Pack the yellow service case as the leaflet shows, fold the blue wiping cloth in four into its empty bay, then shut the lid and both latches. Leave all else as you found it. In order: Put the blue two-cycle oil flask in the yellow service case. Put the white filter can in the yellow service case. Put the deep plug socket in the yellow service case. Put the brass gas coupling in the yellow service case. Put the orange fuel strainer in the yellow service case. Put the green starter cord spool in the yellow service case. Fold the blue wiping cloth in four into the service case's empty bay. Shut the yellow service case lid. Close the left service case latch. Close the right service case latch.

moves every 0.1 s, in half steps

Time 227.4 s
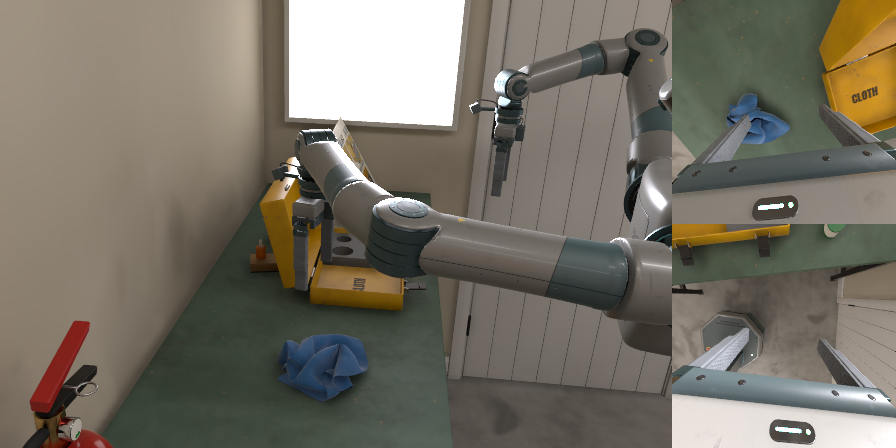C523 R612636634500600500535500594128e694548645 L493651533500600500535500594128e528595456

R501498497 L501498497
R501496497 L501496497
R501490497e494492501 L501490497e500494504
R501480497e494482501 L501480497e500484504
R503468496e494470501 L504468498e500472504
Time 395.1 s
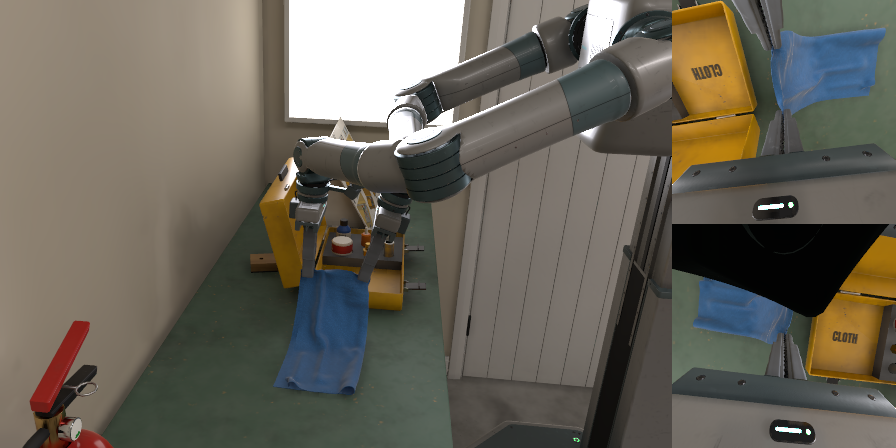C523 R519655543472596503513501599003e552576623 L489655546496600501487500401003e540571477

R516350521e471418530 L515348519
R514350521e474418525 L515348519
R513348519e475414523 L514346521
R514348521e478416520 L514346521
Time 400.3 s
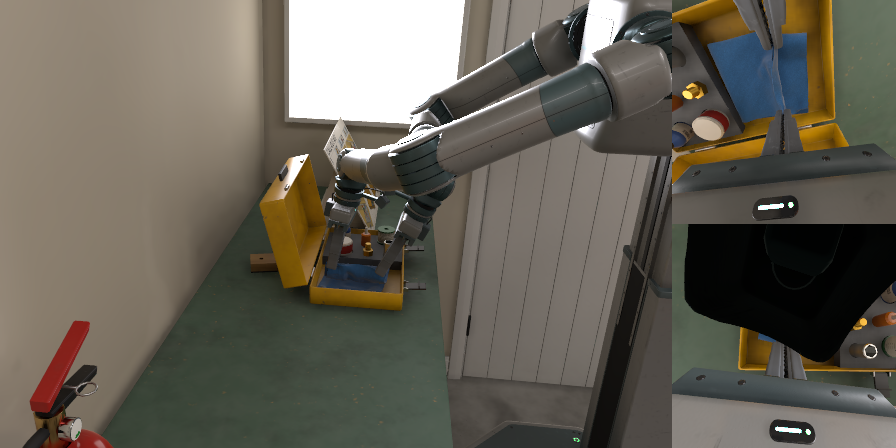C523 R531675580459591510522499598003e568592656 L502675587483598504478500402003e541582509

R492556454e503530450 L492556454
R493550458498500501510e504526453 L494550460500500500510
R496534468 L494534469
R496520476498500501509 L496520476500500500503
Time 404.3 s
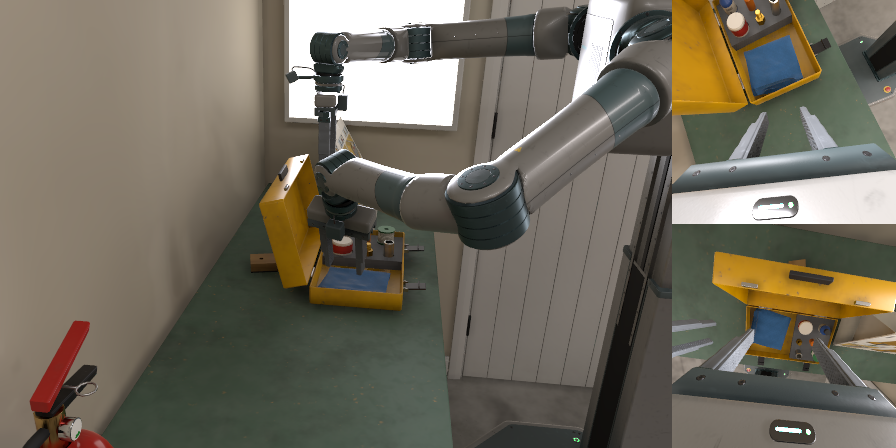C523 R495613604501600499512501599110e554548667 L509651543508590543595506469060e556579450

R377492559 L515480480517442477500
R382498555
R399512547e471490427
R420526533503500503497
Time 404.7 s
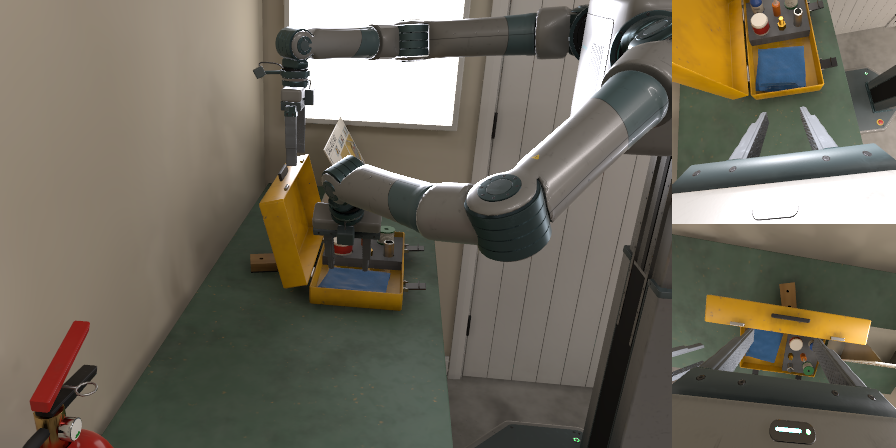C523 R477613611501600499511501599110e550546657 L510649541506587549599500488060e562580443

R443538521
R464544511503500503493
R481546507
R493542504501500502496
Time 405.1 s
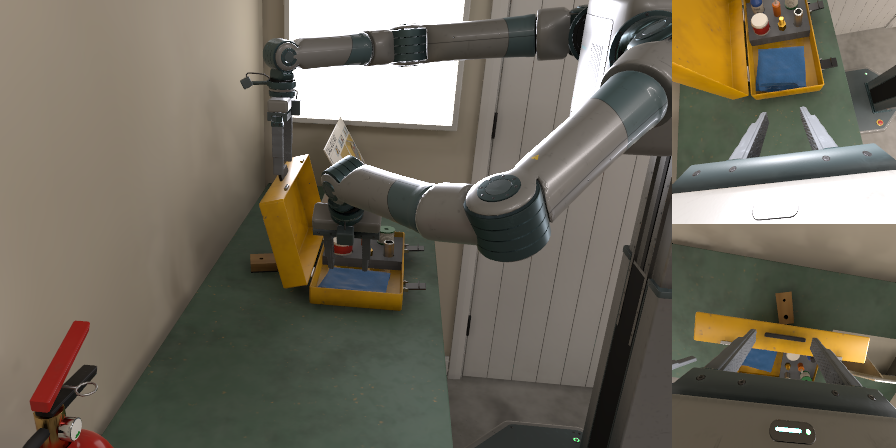C523 R470620613501600500511500599098e548547650 L510649541506587549599500488060e562580443

R499530502 L502498501500500500500
R502516501501500502476 L502498501
hold
hold
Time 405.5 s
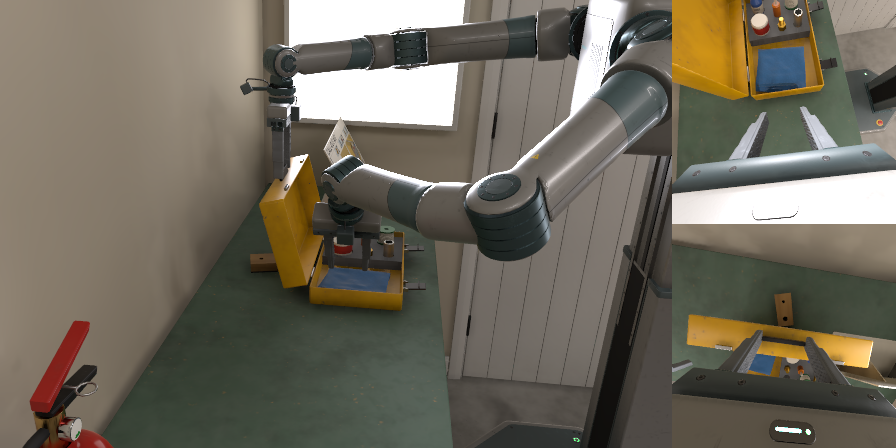C523 R470623614500600500511500599080e548549649 L510649541506587549599500488060e562580443

hold
hold
R504502499498500501490
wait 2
R531490494499500502500
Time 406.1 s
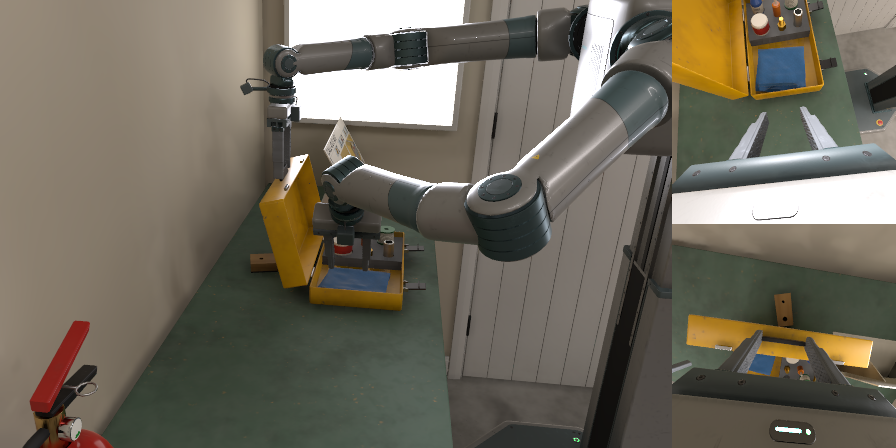C523 R470623614500600501511500599080e548549649 L511649541506587549599500488060e562580443

R562480490499500504500
R597472485500500508500e535498603
R624472483498500509500e540496607
R640480480498498509500e545504602
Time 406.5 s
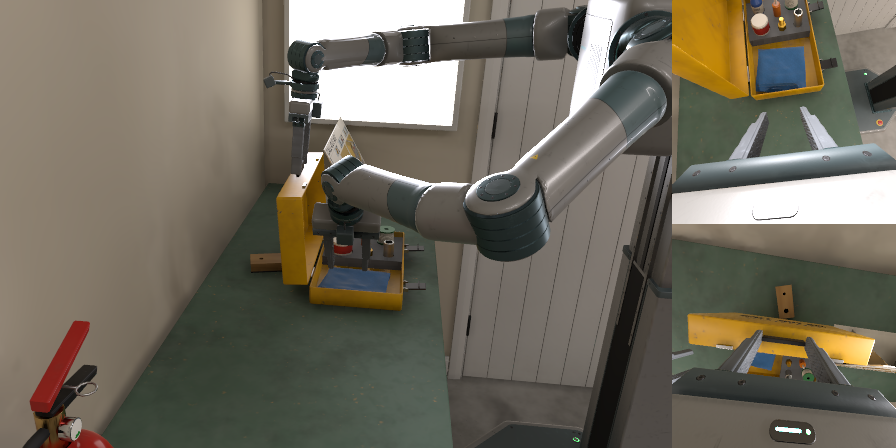C523 R483619612493600501512500599080e553549664 L510649541506587549599500488060e562580443

R644492481500498508500e546510589
R644504481500498508500
R641516480500500508500
R640530480500500508500
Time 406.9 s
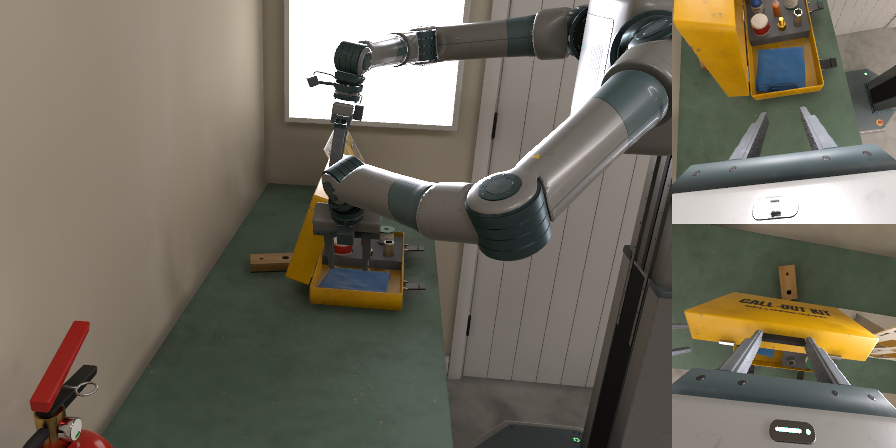C523 R505619610487599502512500599080e561550678 L511649541506587549599500488060e562580443

R636542481500500508500
R632554482501500510500
R625564482501500510500e532548527
R618576484501500510500
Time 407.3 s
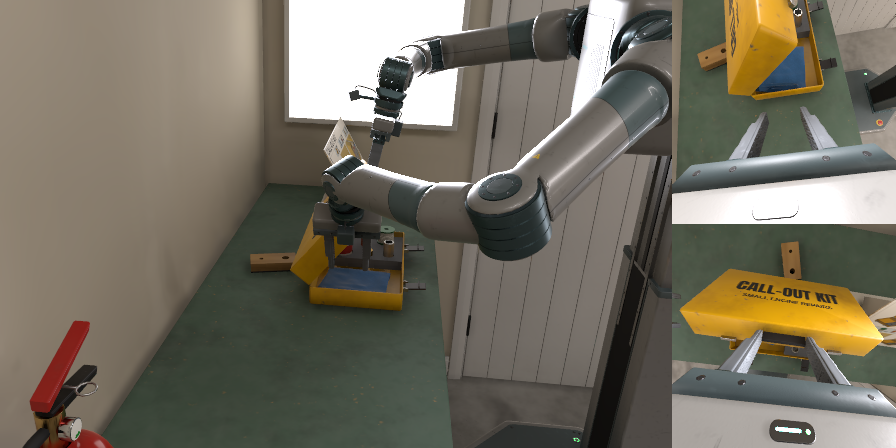C523 R527629607479598502512500599080e568559686 L511649541506587549599500488060e562580443

R611586484501500510500
R602596486501500510500
R594604486501500510500
R582610489501500510500
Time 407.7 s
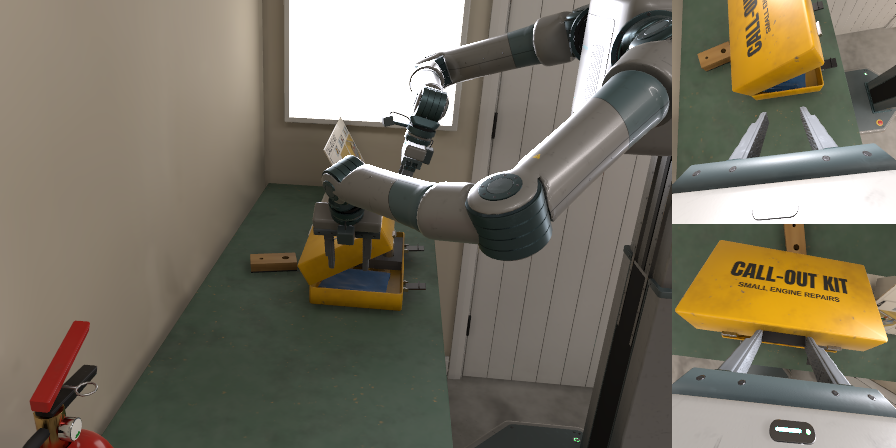C523 R541643605474596503512500599080e572568686 L511649541506587549599500488060e562580443

R572616490501500510500e537584492
R558610491501500510500e534576489
R546600492500500508500
R531578494500500506500
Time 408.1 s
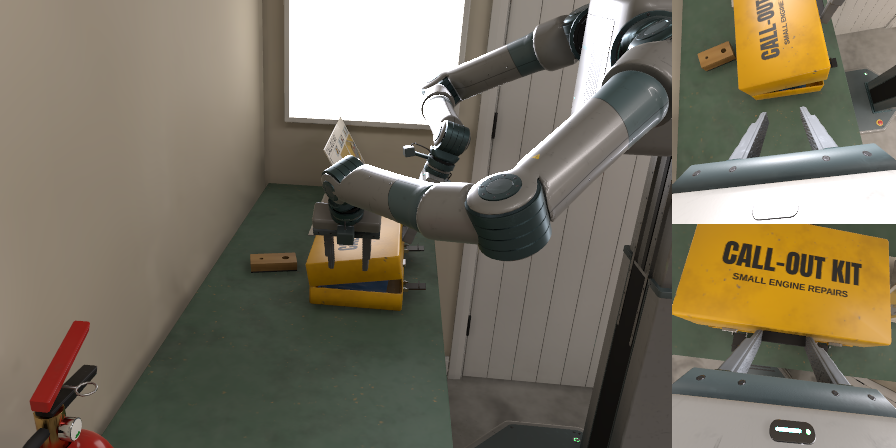C523 R550660604467594504512500599080e578582685 L510649541506587549599500488060e562580443

R523558494499500504500
R515538496
R512524497
R510514497
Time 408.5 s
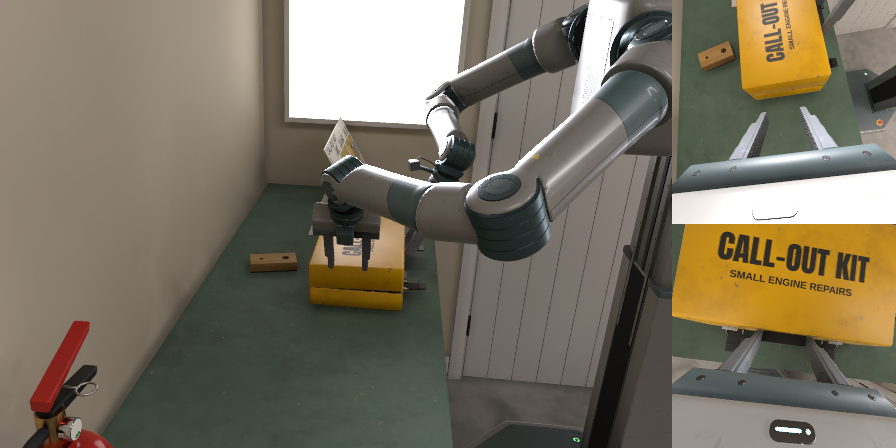C523 R551667604465594504512500599080e581587684 L510649541506587549599500488060e562580443

R507508496
R507506496
R507506496
hold
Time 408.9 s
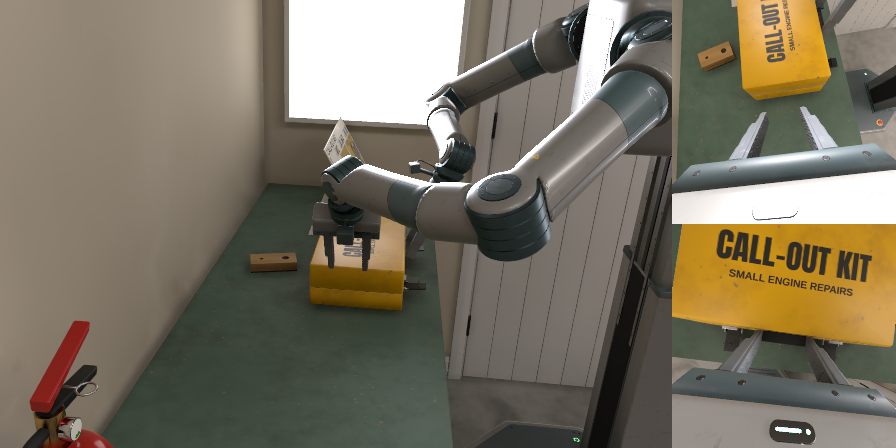C523 R551669604465594504512500599080e582588684 L510649541506587549599500488060e562580443

hold
R507500496499500498516 L508502537
R512496497 L511508576
R526482495 L517510613
R539472492499500498469e495496497 L518512632e458524592
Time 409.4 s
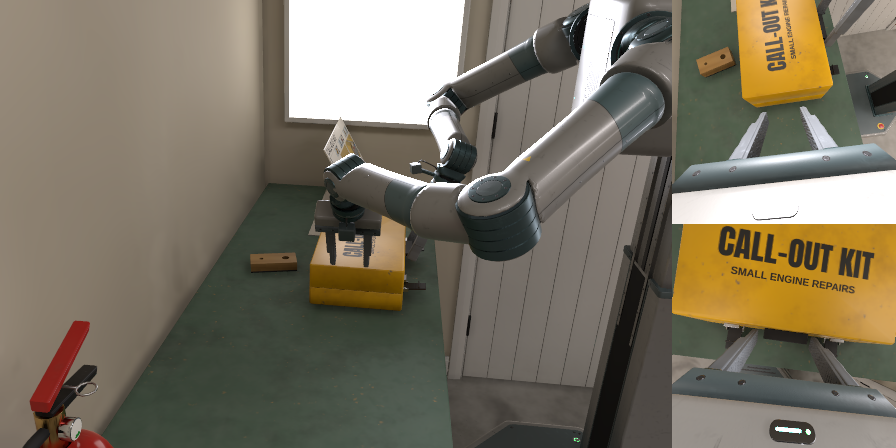C523 R553668603466594504512500599096e582589684 L512651549506587549599500488060e559583449

R550482460e485516467 L518512640
R553500418498498501460e475540428 L520514641
R546524389500500500464e472564392 L519516636
R537538373500500500468e474570375 L518520627
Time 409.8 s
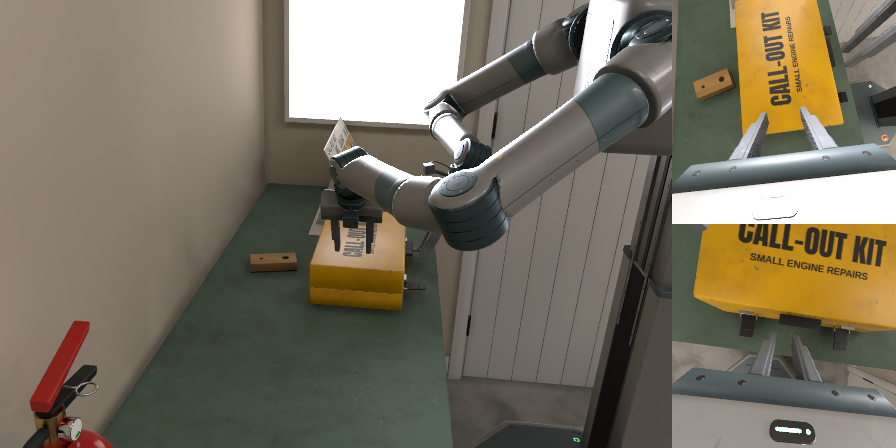C523 R560667594466594503511500599029e579594675 L514653572506587549599500488060e552587465

R526550378e483566376 L513530598
R516558395e491556393 L511538565
R500566430e502542429 L506540531
R489570464e509528463 L504536514
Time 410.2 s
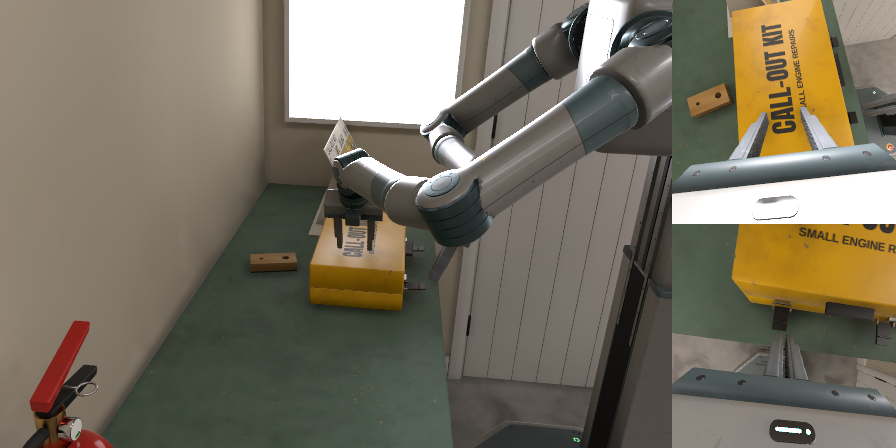C523 R563676577466594504512500599005e577603657 L516659585506587549599500488060e550591477

R481562489 L503532503
R479542499 L504530501
R480510503 L504532501
R483480505
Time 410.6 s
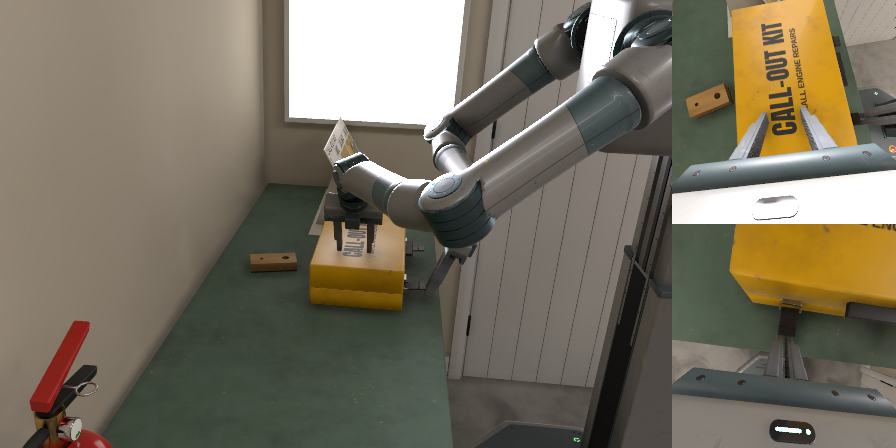C523 R561684575466594504511500599005e578605655 L515660585506586550599500488060e551591478

R481460505
R477450506
R469452506e475470507
R467458507
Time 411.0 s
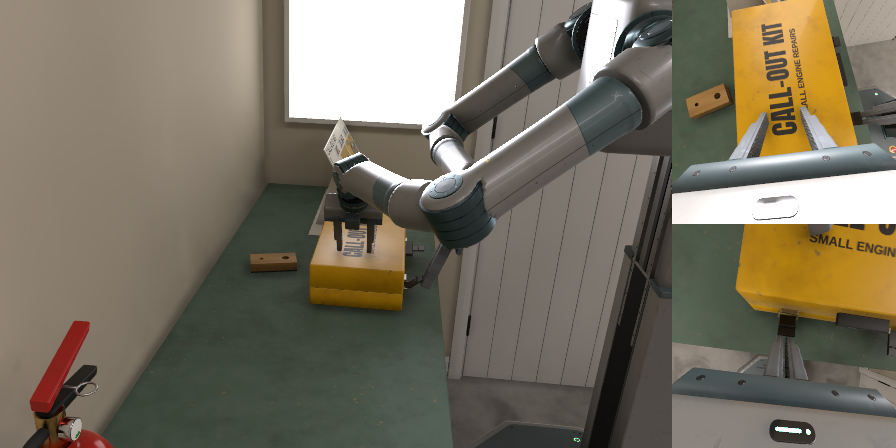C523 R558678575466594504511500599005e576603657 L515660585506586550599500488060e551592478

R465466507
R467476507
R468486504
R468492504
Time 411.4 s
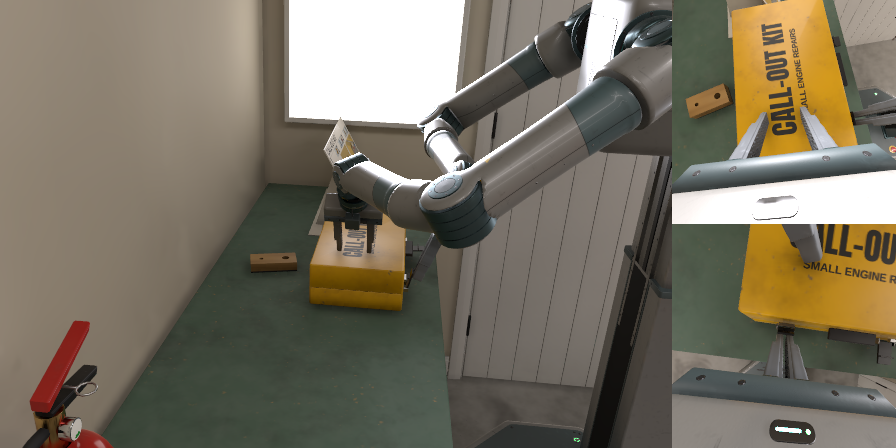C523 R552674576466594504511500599005e573599658 L515660585506586550599500488060e551592478

R469496506
R467496507
R469496508
hold
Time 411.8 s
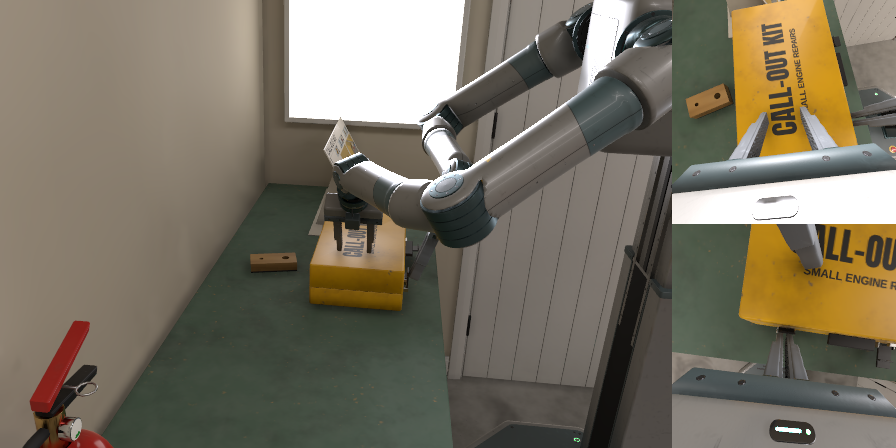C523 R551673576469595503511500599005e573598658 L515660585506586550599500488060e551592478

hold
R469498508
hold
hold
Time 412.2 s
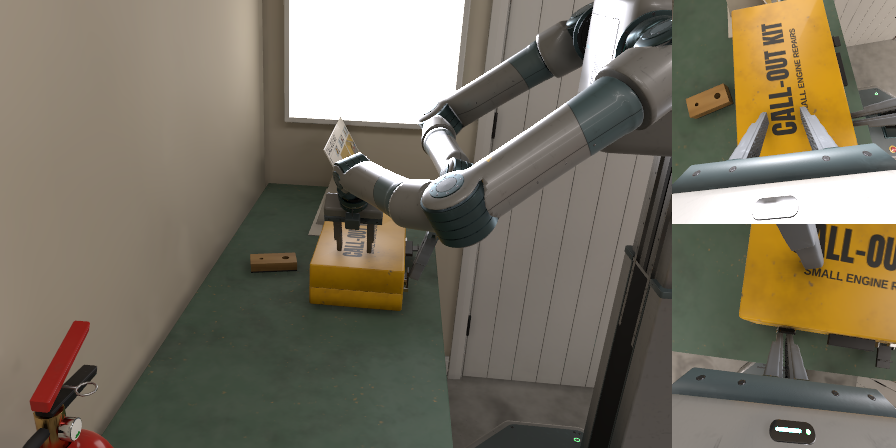C523 R551673576470595503511500599005e572598658 L515660585506586550599500488060e551592478

R505490503e499502498
R537482507e508508500 L505526503
R558484539e523508531 L506500509
R571494577e539502571 L507472525
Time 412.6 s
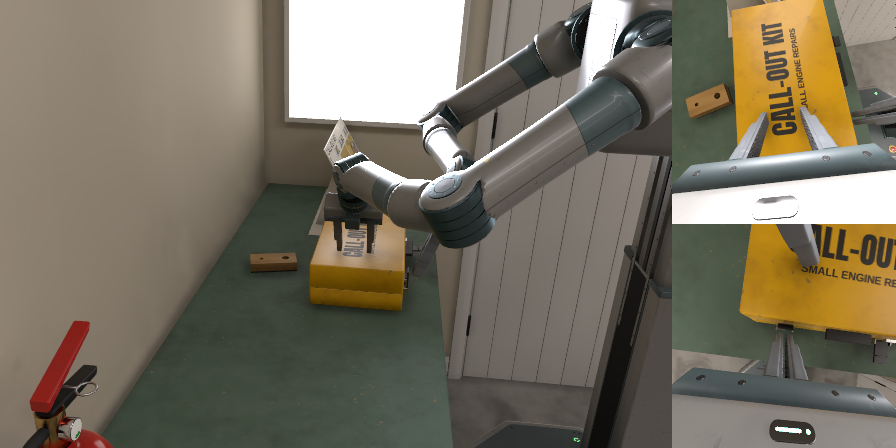C523 R554671577467594503511501599005e573598659 L515660585506586550599500488060e551591478

R561502616e553488608 L511462565
R551504633e560472627 L518460609
R545506643e570462633 L522474633
R542508644e576454633 L522488639
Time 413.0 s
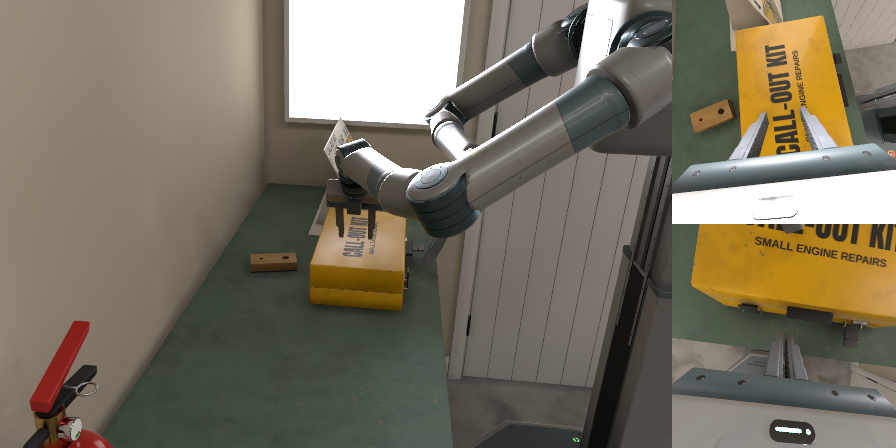C523 R564672599466594503511501599005e585594683 L518655602506587549599500488060e547590493

R538510645e582446632 L517510615
R535510642e588442624 L513530581
R530516633e586442610 L507538544
R523524614e578450587 L505536517
